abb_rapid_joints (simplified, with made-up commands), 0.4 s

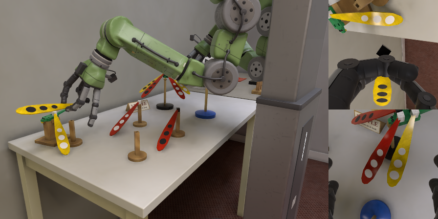R joints 20 -28 25 134 163 129 -163, 406 -190 1018, 52 32 -79, 38 -92 -12, 126, tips 18 -74 147, 18 74 147, -18 74 147, -18 -74 147. L joints 42 -32 32 118 150 101 107, 367 446 966, 43 37 -82, -90 9 -43, 47, tips 18 85 142, 18 22 103, -18 -16 147, -18 16 147. Torso joints 781. Base. Camera -295 794 1162, 63 -73 -29, -75 -66 1
T_ROB_R: MoveAbsJ [20.5,-28.3,24.7,133.7,163.5,128.5,-163.2], v10, fine, tool0;
T_ROB_R: g_MoveTo 126.1;
T_ROB_R: Set_thumb [18.4,-73.8,146.7];
T_ROB_R: Set_index [18.4,73.6,146.7];
T_ROB_R: Set_middle [-18.4,73.6,146.7];
T_ROB_R: Set_ring [-18.4,-73.6,146.7];
T_ROB_L: MoveAbsJ [42.0,-31.7,32.2,118.5,149.6,101.2,107.0], v10, fine, tool0;
T_ROB_L: g_MoveTo 46.8;
T_ROB_L: Set_thumb [18.4,84.6,141.6];
T_ROB_L: Set_index [18.4,21.8,102.9];
T_ROB_L: Set_middle [-18.4,-15.6,147.4];
T_ROB_L: Set_ring [-18.4,15.5,147.4];
Set_torso [780.8];
Set_base [0.0,0.0,0.0];

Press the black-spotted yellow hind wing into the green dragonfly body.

T_ROB_R: MoveAbsJ [20.3,-27.8,24.7,133.3,163.5,128.4,-163.0], v20, fine, tool0;
T_ROB_L: MoveAbsJ [41.5,-31.4,32.2,118.1,149.2,101.2,107.3], v10, fine, tool0;
T_ROB_L: g_MoveTo 46.4;
T_ROB_L: Set_index [18.4,21.8,103.2];
T_ROB_L: Set_middle [-18.4,-4.9,143.4];
T_ROB_L: Set_ring [-18.4,4.9,143.5];
Set_base [-1.0,0.5,-0.1];
